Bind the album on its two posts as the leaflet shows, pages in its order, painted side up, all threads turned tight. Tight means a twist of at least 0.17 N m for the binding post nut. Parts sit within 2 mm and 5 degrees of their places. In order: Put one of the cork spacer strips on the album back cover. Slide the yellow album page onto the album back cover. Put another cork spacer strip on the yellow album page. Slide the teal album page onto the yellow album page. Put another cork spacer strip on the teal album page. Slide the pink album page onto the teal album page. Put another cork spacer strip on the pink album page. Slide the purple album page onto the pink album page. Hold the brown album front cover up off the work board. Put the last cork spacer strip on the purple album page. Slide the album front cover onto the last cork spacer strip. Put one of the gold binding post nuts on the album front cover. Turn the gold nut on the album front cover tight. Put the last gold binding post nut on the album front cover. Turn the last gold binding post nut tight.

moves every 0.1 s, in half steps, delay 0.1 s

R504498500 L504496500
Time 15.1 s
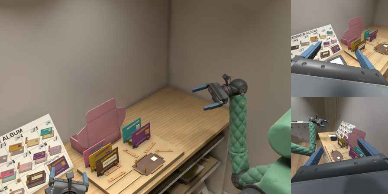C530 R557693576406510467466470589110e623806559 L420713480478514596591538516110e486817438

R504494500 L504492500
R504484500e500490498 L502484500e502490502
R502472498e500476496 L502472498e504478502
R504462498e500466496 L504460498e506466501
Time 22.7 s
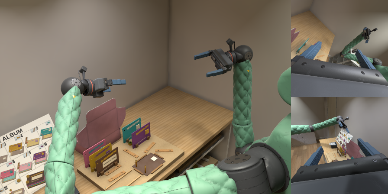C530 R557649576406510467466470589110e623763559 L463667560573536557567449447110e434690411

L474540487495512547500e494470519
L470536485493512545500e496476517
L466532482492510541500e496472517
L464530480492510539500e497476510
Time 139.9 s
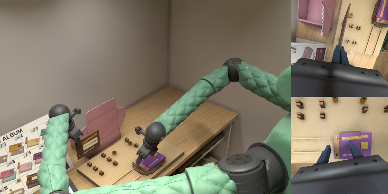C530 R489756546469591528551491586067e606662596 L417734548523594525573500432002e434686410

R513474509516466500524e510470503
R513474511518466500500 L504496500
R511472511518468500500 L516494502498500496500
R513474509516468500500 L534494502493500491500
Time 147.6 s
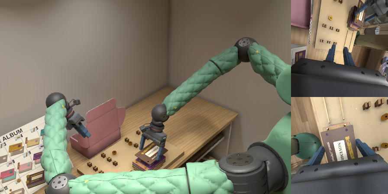C530 R499757554475594477426497568099e617640599 L426723549553584497566456439025e434686428

L498496498
hold
hold
R495498494
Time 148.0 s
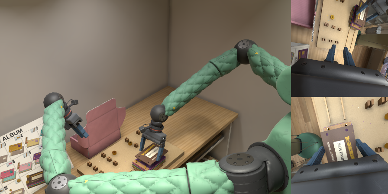C530 R499757553477594475426500568099e617642599 L424723548553585498566457438025e434686428

R489500487502502500500
R486500485
R489498487
R495500490
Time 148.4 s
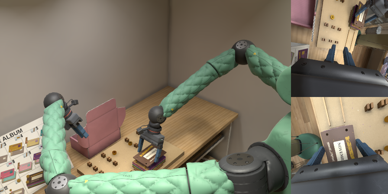C530 R496758551477594476427499568099e614642598 L424723548553585498566457438025e434686428

R500502496 L504496500
R504506500
R504510500
R502510500
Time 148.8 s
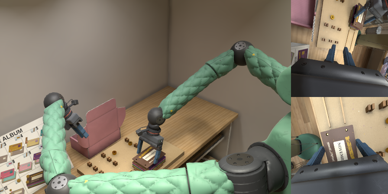C530 R495760550476594476427499568099e613644598 L424723548553585498566458438025e434686428

R502510498
R502508498
R504506500
R504502500
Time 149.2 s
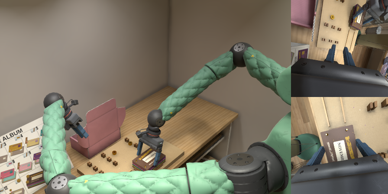C530 R495762550477594476427500568099e612645597 L424724548553585498566457438025e434686428

hold
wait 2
R502498498500500500511
hold
hold
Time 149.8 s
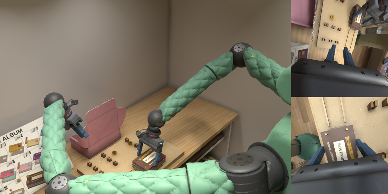C530 R495763550477594476427500568099e612645597 L424723548553585498566457438025e434686428

hold
hold
hold
R502482500
R502468502e498498498
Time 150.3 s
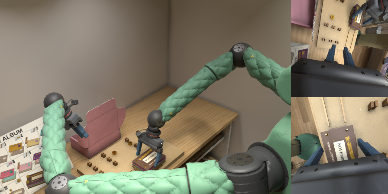C530 R495762550477594476427500568110e612645597 L424723548553585498566457438025e434686428

R501454508502496500500
R496446515504490500460
R490452523506482499460
R487468530506476497460
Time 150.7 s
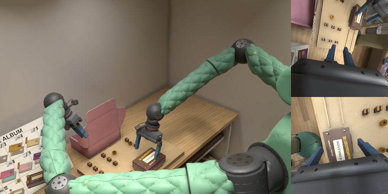C530 R494753553478595477423498564108e614641597 L424723548553585498566458438025e434686428

R482486538508472497460
R477498545512468499464
R477508547512466497500
R479512547512466497500
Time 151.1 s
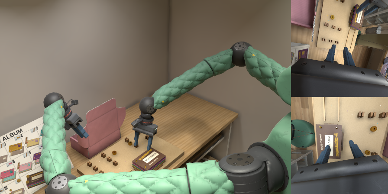C530 R488751563487597479409496542040e610646597 L424724548553585498566457438025e434686428

R479516545512468499500e458536482
R479516547514468498500
R479516547514466496500
R477518547512466497500
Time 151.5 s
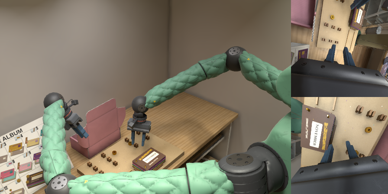C530 R484755572492599485402495520040e605649594 L424723548553585498566458438025e434686428

R477518549512468499500
R477516549512468499500
R479516547512468499500
R478514543512468499500
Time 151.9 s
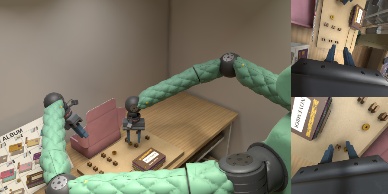C530 R478760583497600492400497495040e599655591 L424724548553585498566457438025e434686428

R484512536510474499500
R487508530508480499500
R490504521508484499500
R496502515506490499500
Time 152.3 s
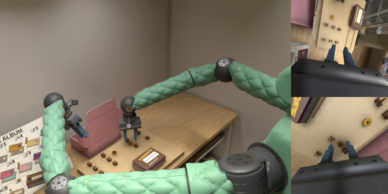C530 R474763591500600498403499476040e594660588 L424724548553585498566457438025e434686428

R501500506502496500500
hold
R502496500
hold
R502498500
R504506500
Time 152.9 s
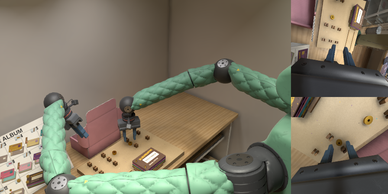C530 R473763592500600499404500473040e592661587 L424723548553585498566458438025e434686428

R504514502502500500500
R504522502
R504524502
R504520500
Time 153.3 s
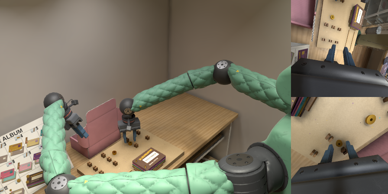C530 R473767593500600500404500473040e592663587 L424723548553585498566457438025e434686428

R502514500
R502506498
R504500498
hold
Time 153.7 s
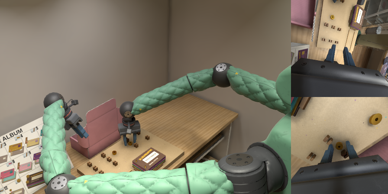C530 R473771593500600500404500473040e591665586 L424724548553585498566457438025e434686428

hold
R502496500500500502460
hold
hold
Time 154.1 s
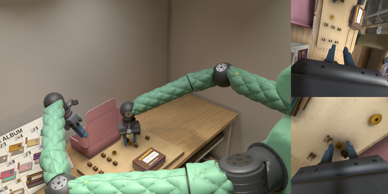C530 R473771593500600500404500473024e591665586 L424723548553585498566457438025e434686428

hold
hold
hold
R504482498e480508486 Le503508524
R504468496
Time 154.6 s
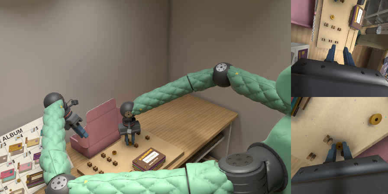C530 R473771593500600500404500473021e591665586 L424724548553585498566457438025e434686428

R505452487500496500500
R507446475500492500500
R509452455500488500500
R513466436500482498500
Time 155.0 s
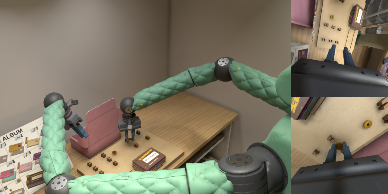C530 R474761589499600500405499469021e593658587 L424723548553585498566457438025e434686428

R517480416500478498500
R516488406500474500500e480494486
R516492404500472500500
R516490410500474500500
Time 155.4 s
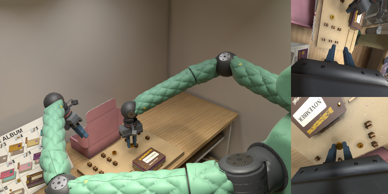C530 R477758568500600501414500450021e593650586 L424723548553585498566457438025e434686428

R516492422500480500500
R513494434500484500500
R509494453498486498500
R507494469498492498500
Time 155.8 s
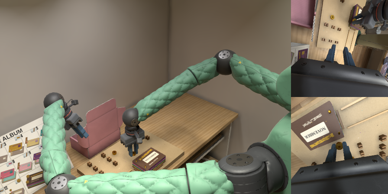C530 R479757554500600501420500440021e591649585 L424723548553585498566457438025e434686428

R506496483500496500500
hold
hold
hold
hold
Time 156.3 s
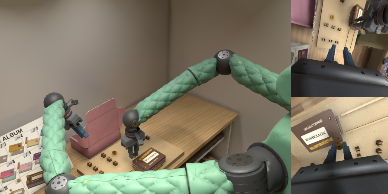C530 R480757552500600500422501437021e591648584 L424723548553585498566457438025e434686428

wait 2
R507498491
R514502484
R516502484
R514502484498500502500e494512497
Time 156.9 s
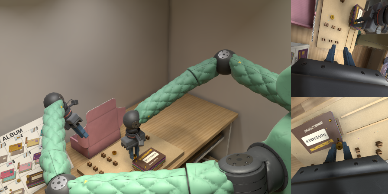C530 R481757550500600501422501437021e591648585 L424724548553585498566457438025e434686428

hold
R504498496
hold
hold
hold
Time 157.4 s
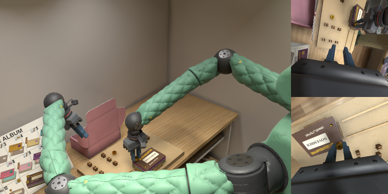C530 R482758548499600500422499437021e591647585 L424724548553585498566457438025e434687428

R504498500
R504500500500500498500
R504502500
R504502500
R504502500502500500500
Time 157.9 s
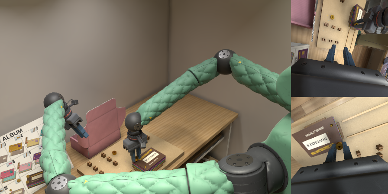C530 R482759548501600500422500437021e591648585 L424723548553585498566458438025e434687428

R504502500
R502502500
hold
R504500500
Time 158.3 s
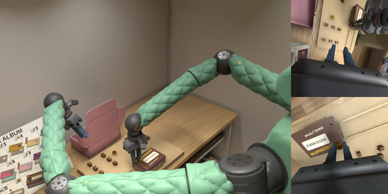C530 R482760548501600500422501437020e591648584 L424724548553585498566457438025e434687428

R504498500
hold
R504496500
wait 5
R504496500500526500500 L504496498
R504496500500554500500
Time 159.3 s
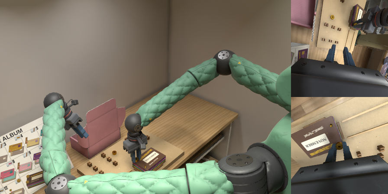C530 R482760548501600500422500437020e591649584 L424723548553585498566457438025e434686428

R504496498500578500500
R504496498500594500500e480496484
R502496498500600500500
R502496498500604500500
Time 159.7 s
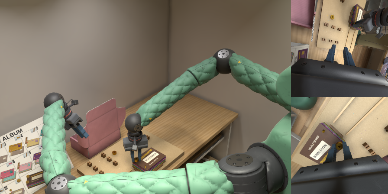C530 R483760548501600500401501486020e590646583 L424724548553585498566457438025e434686428

R502496498500602500500e478492480
R502498498500602500500
R502498500502602500500
R502498500502600500500
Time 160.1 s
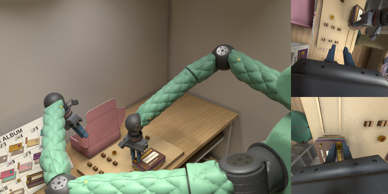C530 R483760548500600499420501560020e587640580 L424723548553585498566457438025e434686428

R502498500500600500500e477490476
R502498500500600500500
R502498500500602500500
R504498500500602500500e473486471
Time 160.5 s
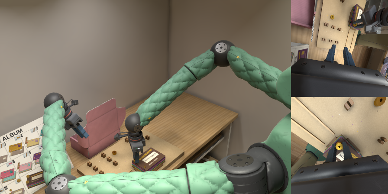C530 R482760548500600499485501599020e584633575 L424724548553585498566457438025e434687428

R504498500500602500500
R502498500502600500500
R502498500502600500500
R504498502500600500500
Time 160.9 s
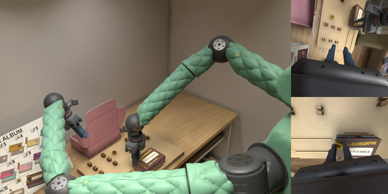C530 R482760548500600499558501581020e580625568 L424724548553585498566457438025e434686428

R504498502502600500500e467486455
R504498502502600500500
R504498500502600500500e470498463
R504498502502594500500e483516488
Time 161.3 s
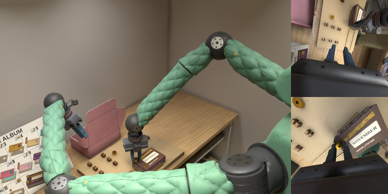C530 R482760548499600500598501518020e576618559 L424724548553585498566457438025e434687428

R504498502500592500500e488524501
R506498501500594500500e491528507
R506498501500582500500e496534517
R506498501500570500511e503544530
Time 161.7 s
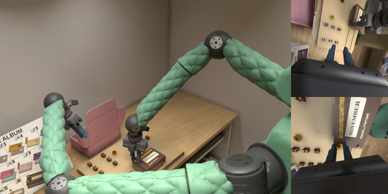C530 R482760548499600500586501449020e575616557 L424723548553585498566457438025e434686428

R506498501500548500500e503546530
R506498501500520500500
hold
hold
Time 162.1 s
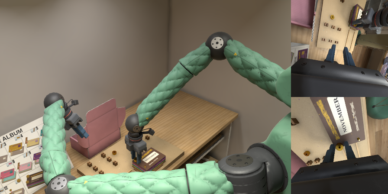C530 R483761548500600500562500422031e577619561 L424724548553585498566457438025e434687428

hold
R502498498
hold
hold
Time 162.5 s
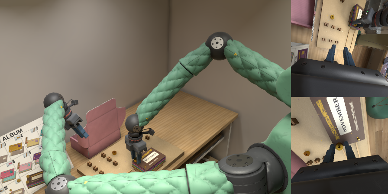C530 R482761548500600500562501422031e577619561 L424723548553585498566458438025e434687428

R504496500500496500500e495532513
R504496498500474500500e511558543
R502496498500446500500e530592575
R502498502500422500500e537612582
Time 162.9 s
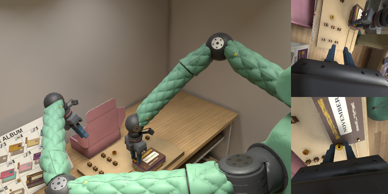C530 R482760548500600500568500427031e579622565 L424723548553585498566458438025e434687428

R502498504500406500500
R502496500500398500500
R501496494500396502500
R502496496500394502500
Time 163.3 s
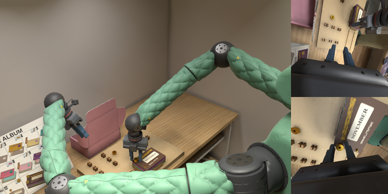C530 R482761548500600500599500485031e586636578 L424724549553585498566457438025e434687428

R502496498500396500500
R504498502500398500500
R504498502500398502500
R502496500500396502500
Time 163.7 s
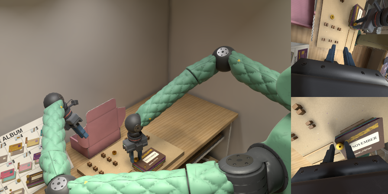C530 R482760548500600500580500560031e589644582 L424723548553585498566458438025e434687428

R502496498500396500500
R502496498500396500500e492538501
R504496498500396500500
R504496498500396500500
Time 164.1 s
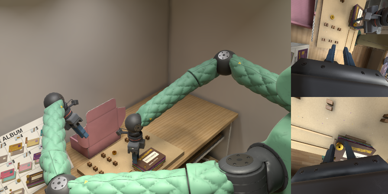C530 R482760548500600499513501599031e591649585 L424724548553585498566457438025e434687428

R502498500500396502500
R502498500500394502500
R504498500500396500500
R502496498500396500500e489528495
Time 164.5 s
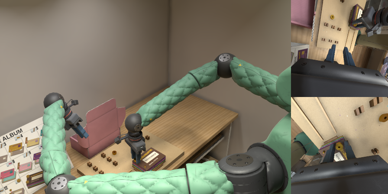C530 R482761548500600499430501572031e593655587 L424724548553585498566457438025e434687428

R502496500500398500500
R502496498502398500500
R504496500500396500500
R504496500500394500500
